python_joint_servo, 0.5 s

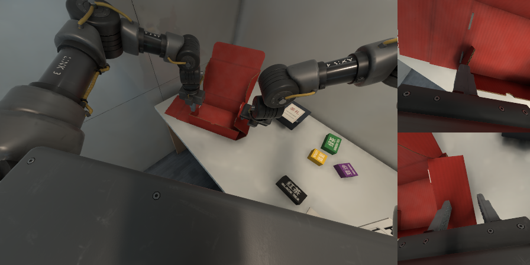R joints 103 13 -118 118 -70 -25 24, 520 -127 114, 45 -2 -89, -17 -98 -6, 53. L joints 98 18 -114 94 -67 3 -22, 546 148 87, 6 0 -100, -15 -99 0, 0. Torso joints 705. Base. Camera 112 15 605, 50 12 -86, 23 -97 0
right.servo_j([1.803, 0.232, -2.053, 2.064, -1.215, -0.439, 0.422])
right.gripper.move(0.053)
left.servo_j([1.715, 0.311, -1.983, 1.648, -1.176, 0.057, -0.390])
left.gripper.move(0.000)
torso.move(0.705)
base.move(0.000, 0.000, 0.000)

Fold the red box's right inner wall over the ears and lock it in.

right.servo_j([1.770, 0.213, -2.035, 2.016, -1.183, -0.455, 0.404])
right.gripper.move(0.070)
left.servo_j([1.696, 0.310, -1.993, 1.636, -1.162, 0.042, -0.400])
torso.move(0.704)
